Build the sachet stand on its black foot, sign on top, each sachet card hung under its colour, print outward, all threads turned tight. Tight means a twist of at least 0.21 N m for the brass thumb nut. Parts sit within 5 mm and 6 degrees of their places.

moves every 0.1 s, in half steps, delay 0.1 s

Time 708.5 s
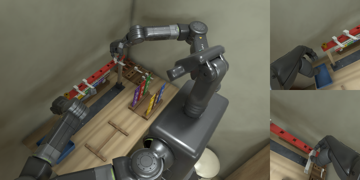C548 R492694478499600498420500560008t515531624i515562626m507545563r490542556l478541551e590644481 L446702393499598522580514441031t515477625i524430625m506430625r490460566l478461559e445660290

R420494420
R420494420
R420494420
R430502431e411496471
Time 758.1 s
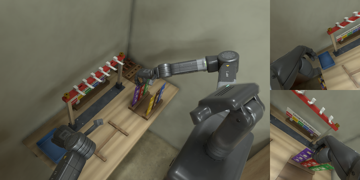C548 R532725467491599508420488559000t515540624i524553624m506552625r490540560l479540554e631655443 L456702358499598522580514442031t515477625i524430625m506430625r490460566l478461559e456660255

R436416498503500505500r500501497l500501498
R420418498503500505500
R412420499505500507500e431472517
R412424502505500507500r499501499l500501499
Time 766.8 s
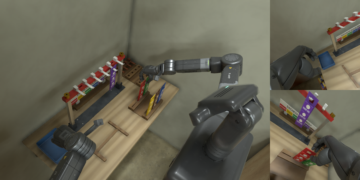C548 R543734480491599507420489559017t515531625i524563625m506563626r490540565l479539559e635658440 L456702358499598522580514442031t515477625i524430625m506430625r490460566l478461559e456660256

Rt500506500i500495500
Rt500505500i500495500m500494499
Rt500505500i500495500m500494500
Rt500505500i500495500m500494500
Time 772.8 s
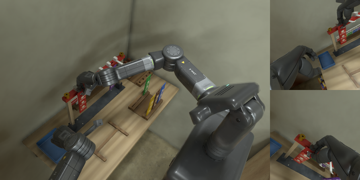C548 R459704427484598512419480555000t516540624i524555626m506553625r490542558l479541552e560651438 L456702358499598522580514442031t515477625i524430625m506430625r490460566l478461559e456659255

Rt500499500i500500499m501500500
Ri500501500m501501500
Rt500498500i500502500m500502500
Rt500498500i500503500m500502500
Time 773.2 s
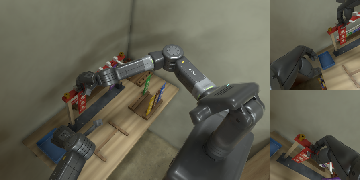C548 R459704427484598512419480555002t516538624i524556625m507554625r490542558l479541552e560651438 L455702358499598522580514442031t515477625i524430625m506430625r490460566l478461559e456659255

Rt500497500i500503500m500503500
Rt500497500i500504500m500505500r500499501l500500501
Rt500497500m500505500r500500503l500498503
Rr500500504
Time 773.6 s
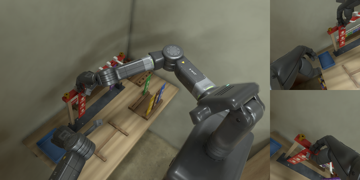C548 R459704427484598512419480555010t516535624i524560625m506559625r490542559l478540553e560651438 L455702358499598522580514442031t515477625i524430625m506430625r490460566l478461559e456659255

Rt499499500r500499503l500499505
R503484500r500500502
R503462500r500500502
R517450511t500499500r500500502l501500502
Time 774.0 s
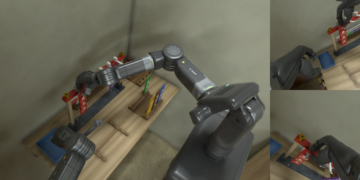C548 R459701427484598512419480555012t515534624i524560625m506561625r490542562l478539558e561650438 L455702358499598522580514442031t515477625i524430625m506430625r490460566l478461559e456659255

R544458532
R572476551498502499500r499500502
R589492565r500500502e590490538
R594502569498502499500
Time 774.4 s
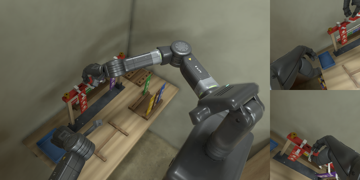C548 R471695435485598512419481555013t515533624i524560625m506561625r490541565l479539559e574647443 L455702358499598522580514442031t515477625i524430625m506430625r490460566l478461559e456659255

R595508570497502498500r500499501
R595508567
R595512567
R593514566500502497500e598504508
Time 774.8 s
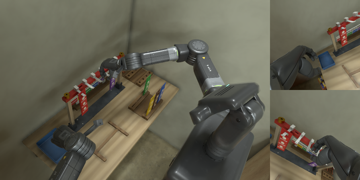C548 R490697449485598510419482556013t515533624i524560625m506561625r490540566l479539559e595649448 L456702358499598522580514442031t515477625i524430625m506430625r490460566l478461559e456660255

R593520566498502496500
R590522566
R590526566497502498500
R590528566
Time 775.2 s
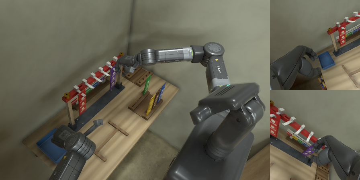C548 R509702463487599509420484558013t515533624i524560625m506561625r490540566l479539559e614651447 L456702358499598522580514442031t515477625i524430625m506430625r490460566l478461559e456660255

R589532562498502499500
R589536562500502497500
R589540562
R586542562498502499500
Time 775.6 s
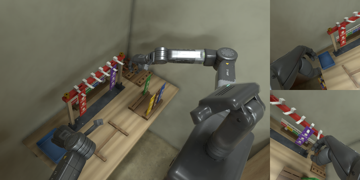C548 R527710475489599508420486559013t515533624i524560625m506561625r490540566l479539559e629654443 L456702358499598522580514442031t515477625i524430625m506430625r490460566l478461559e456660255

R586544562498502499500
R584542561498502499500
R587544561498502496500
R573546550
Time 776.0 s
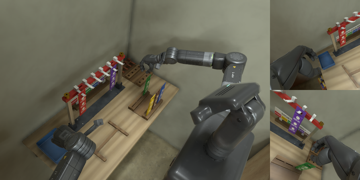C548 R545719488490599507421488560013t515533624i524560625m506561625r490540566l479539559e639655439 L456702358499598522580514442031t515477625i524430625m506430625r490460566l478461559e456660255

R550552534
R525544517
R509522505
hold
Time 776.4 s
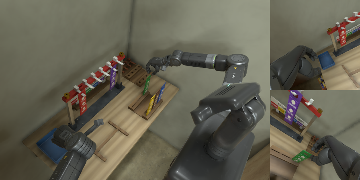C548 R552728493491599507421488560013t515533624i524560625m506561625r490540566l479539559e640656438 L456702358499598522580514442031t515477625i524430625m506430625r490460566l478461559e456660255

hold
hold
hold
R498498499
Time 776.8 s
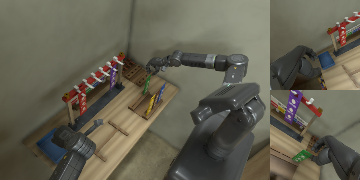C548 R552728493491599507421488560013t515533624i524560625m506561625r490540566l479539559e640656438 L456702358499598522580514442031t515477625i524430625m506430625r490460566l478461559e456660255

R497496498
hold
R498496496
hold
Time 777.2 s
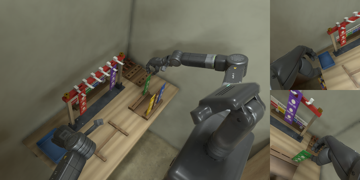C548 R552728493491599507421488560013t515533624i524560625m506561625r490540566l479539559e640656438 L456702358499598522580514442031t515477625i524430625m506430625r490460566l478461559e456660255

hold
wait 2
R498510499t500497500i500503500m500503500
R498520499500498500500
R498528499e488498509
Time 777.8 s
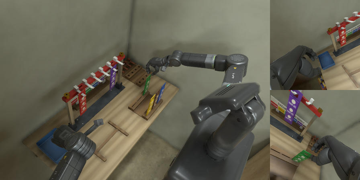C548 R552729493491599507421488560015t515532624i524562625m506562625r490540566l479539559e639657439 L456702358499598522580514442031t515477625i524430625m506430625r490460566l478461559e456660255

R500524497
R500514497
hold
R500498497
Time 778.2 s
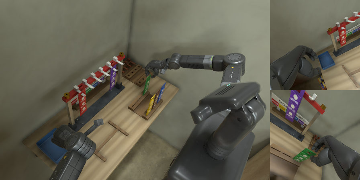C548 R552734493491599507420489559018t515530624i524563625m507564625r490540566l479539559e637656439 L456702358499598522580514442031t515477625i524430625m506430625r490460566l478461559e456659255

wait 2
Rt500504500i500496500m500495500
hold
Rt500504500i500495500m500495500
Rt500504500i500495500m500495500
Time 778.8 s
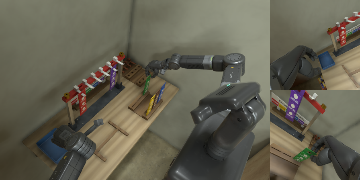C548 R552734493491599507420488559011t515533624i524560625m507559625r490540566l479539559e637656439 L456702358499598522580514442031t515477625i524430625m506430625r490460566l478461559e456659255

Ri500495500m500495500
Rt500503500i500495500m500495500
Rt500504500i499495500m500495500
Ri499495500m500496500
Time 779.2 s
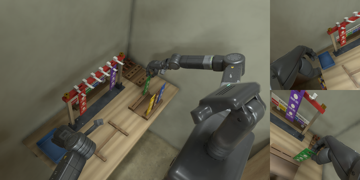C548 R552734493491599507420488559002t515537624i524554625m507554626r490540566l479539559e637656439 L456702358499598522580514442031t515477625i524430625m506430625r490460566l478461559e456659255

Rt500504500m500499500
Rt500503499i500498499m499497498
R500486497t501509497i499496498m499495497r500500498l500500498
R500462497t501513495i498494497m499492496r500500497l500500497
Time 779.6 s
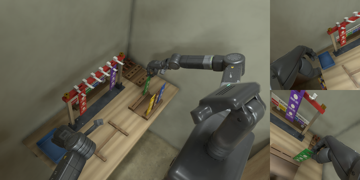C548 R552733493491599507420489559000t515538624i524552626m506552626r490540565l479539559e638656439 L456702358499598522580514442031t515477625i524430625m506430625r490460566l478461559e456659255

R487440490502500501500t501514495l501500497
R469432471i498493497r500500497l501501497
R444434451502500501500r500500497
R427444437502500501500l500500498
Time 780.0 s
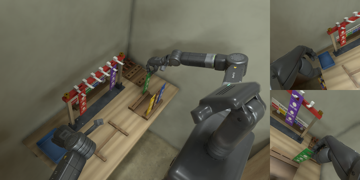C548 R546721488490599507421488559000t515539624i523552625m506552625r490540561l479540555e639655439 L456702358499598522580514442031t515477625i524430625m506430625r490460566l478461559e456659255

R418450430502498504500r500500497l500500498
R415454428
R413456426502500504500r500501497l500501498e447490522
R413460423e439488523
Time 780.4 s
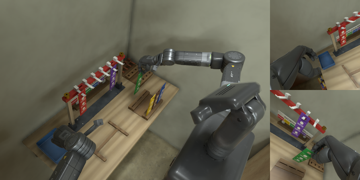C548 R531713476488599508420486559000t515539624i523552625m506552625r490540559l479540553e631654442 L456702358499598522580514442031t515477625i524430625m506430625r490460566l478461559e456659255

R413462423503500502500e430490521
R413468423r500501499l500501499e423492521
R413468423502500504500e416490516
R413474423502498504500
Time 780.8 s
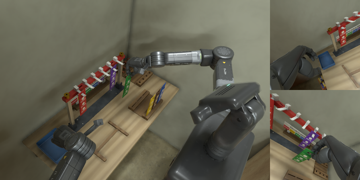C548 R513706462487599510421483559000t515539624i523552625m506552625r490542557l478541552e615652447 L456702358499598522580514442031t515477625i524430625m506430625r490460566l478461559e456659256

R413478423502498504500r499501499l500501499
R411478422
R416480439502500504500
R425486469e418494494
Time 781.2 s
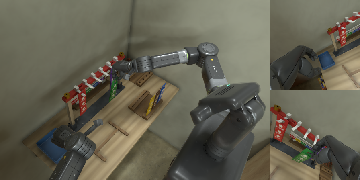C548 R494702447485598511421481558000t515539624i523552625m506552625r490542556l478542551e596651448 L456702358499598522580514442031t515477625i524430625m506430625r490460566l478461559e456659256

R447492494e443490491
R474494500e472494496
hold
hold
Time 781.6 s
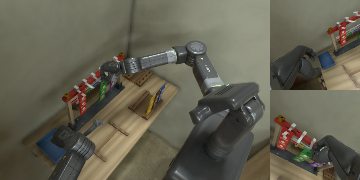C548 R484701445484598511421480558000t515539624i523552625m506552625r490542556l478542551e589650447 L455702358499598522580514442031t515477625i524430625m506430625r490460566l478461559e456659255

hold
hold
hold
R502498501
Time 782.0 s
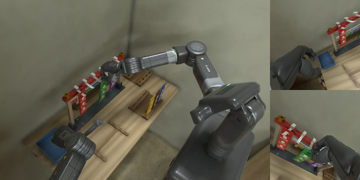C548 R485701445483598512421480558000t515539624i523552625m506552625r490542556l478542551e589650447 L456702358499598522580514442031t515477625i524430625m506430625r490460566l478461559e456659255

R504500501
hold
hold
R501496498
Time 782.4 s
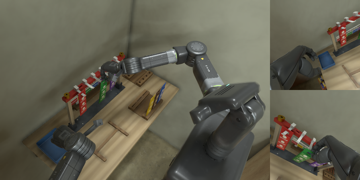C548 R485701446483598512421480558000t515539624i523552625m506552625r490542556l478542551e589650447 L456702358499598522580514442031t515477625i524430625m506430625r490460566l478461559e456659255

hold
R500496500t500512495i499494498m500494497
R492498504501500498500t500510497i499495499m500495498
R485498509t500509497i499496499
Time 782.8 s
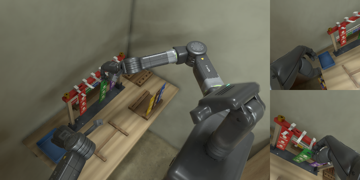C548 R485701446484598512421480558000t515539624i524552625m507552625r490542556l478542551e588650447 L456702358499598522580514442031t515477625i524430625m506430625r490460566l478461559e456659255

R480500512t500508497m499496498
R480504512t500507497m499496498
R482506514500502500500t500507498i500497499
R482506514500504500500t500507498m500497499r500500501l501499501
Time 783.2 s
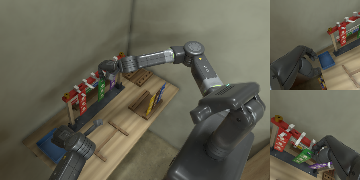C548 R481702449484598512421480558000t515538624i523552626m506552625r490542556l478542551e585651447 L455702358499598522580514442031t515477625i524430625m506430625r490460566l478461559e456659255

R482504514500506500500i500498499
R483504512502508501500t500506498
R489502507r500500501l500500501
hold
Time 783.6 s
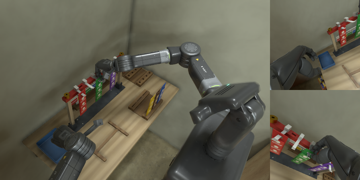C548 R477703452485598513423480561000t515538624i524552626m507552626r490542557l478541552e581652446 L456702358499598522580514442031t515477625i524430625m506430625r490460566l478461559e456659255

R501498498500500500500
hold
hold
Rt500503499i500499499m500498499 L501498498
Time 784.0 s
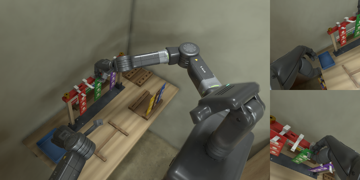C548 R477703452485598513424480561000t515538624i524552626m507552626r490542558l478541553e581652446 L456702358499598522580514442031t515477625i524430625m506430625r490460566l478461559e456659255

Rt500501500i500500501m500499500
Rt500499500i500501500m500501500
Rt500498500i500501500m500502500
Rt500498500i500504500m500503500
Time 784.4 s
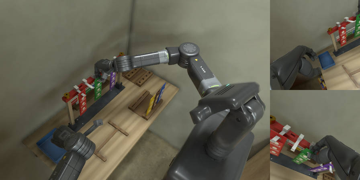C548 R476703452485598513424480561001t515537624i524552626m507553626r490542558l478541553e581652446 L455702358499598522580514442031t515477625i524430625m506430625r490460566l478461559e456659255

Rt500498500i500502499m500503500
Rt500495500i501511500m500507500r500499502l500500502
Rt500496500m500506499r500499505
Rt500499500i500507500r500500504l501498504
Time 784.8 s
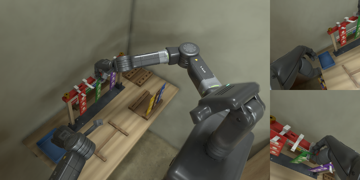C548 R476703452485598513424480561009t514533624i524556625m507558626r490542559l478541553e581652446 L456702358499598522580514442031t515477625i524430625m506430625r490460566l478461559e456659255

Rr500500504l500499503
R503484500
R503462500r500500502l500500502
R521454499r500500502
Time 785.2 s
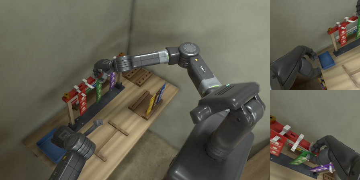C548 R477700452485598513424480561013t515533624i524560626m507561625r490541564l478540557e581651446 L455702358499598522580514442031t515477625i524430625m506430625r490460566l478461559e456659255

R557466499498500499500
R591488501r500499501l501500501
R608508501497498498500r500499501
R616522502498498496500l501499501e606506507
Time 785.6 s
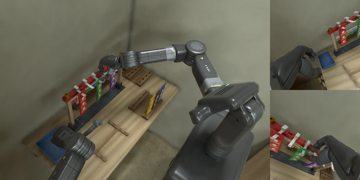C548 R489697451485598512424481561013t515533624i524560626m507561625r490541565l478540559e596650448 L455702358499598522580514442031t515477625i524430625m506430625r490460566l478461559e456659255

R614528501498498496500e607506500
R612532499498498496500e607508493
R612536499
R611538501497498498500
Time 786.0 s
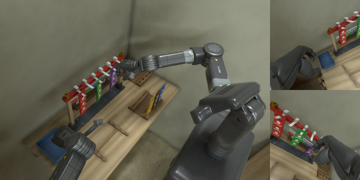C548 R512703451487599511422483561013t515533624i524560626m507561625r490540566l479539559e618652446 L456702358499598522580514442031t515477625i524430625m506430625r490460566l478461559e456659255

R610540500495498496500
R607542500
R605546499498500496500
R605550499498498496500
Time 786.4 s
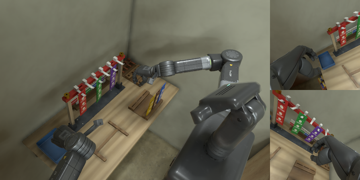C548 R534712451489599509421486560013t515533624i524560626m507561625r490540566l479539559e639654439 L456702358499598522580514442031t515477625i524430625m506430625r490460566l478461559e456659255

R605550499498498496500
R590552499497498498500
R561556500
R533548500
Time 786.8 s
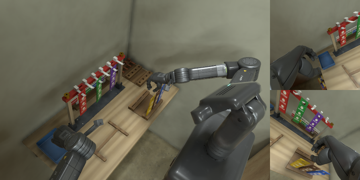C548 R554723451490599507420488559013t515533624i524560626m507561625r490540566l479539559e653654429 L456702358499598522580514442031t515477625i524430625m506430625r490460566l478461559e456659255

hold
hold
hold
R498498499
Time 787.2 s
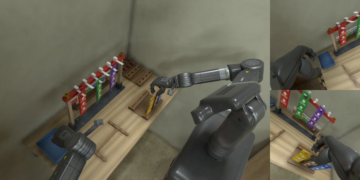C548 R556727451491599507420488559013t515533624i524560626m507561625r490540566l479539559e654654429 L456702358499598522580514442031t515477625i524430625m506430625r490460566l478461559e456659255

R498500499t500498500i500503500m500502500e501512498
R498512499
R498522499503502500500
R497528500
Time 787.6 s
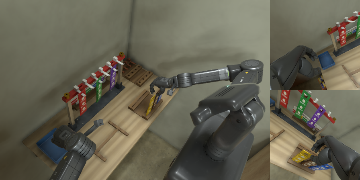C548 R556729451491599507420488559016t514531624i524563626m507563625r490540566l479539559e653655429 L456702358499598522580514442031t515477625i524430625m506430625r490460566l478461559e456660255

R498530499t501499500
R498518499
hold
hold
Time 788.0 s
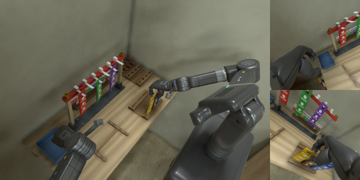C548 R556734451491599508421488560018t515530624i524563626m507563625r490540566l479539559e651656431 L456702358499598522580514442031t515477625i524430625m506430625r490460566l478461559e456660255

hold
hold
R498500499
hold
R497498498
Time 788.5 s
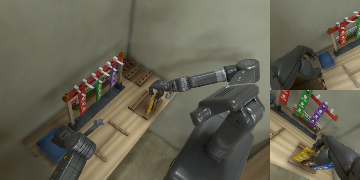C548 R556734451491599508421488560018t515530624i524563626m507563625r490540566l479539559e651656431 L456702358499598522580514442031t515477625i524430625m506430625r490460566l478461559e456660255

hold
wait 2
Rt500505500i500494500m500495500
hold
Rt500505500i500494500m500495500
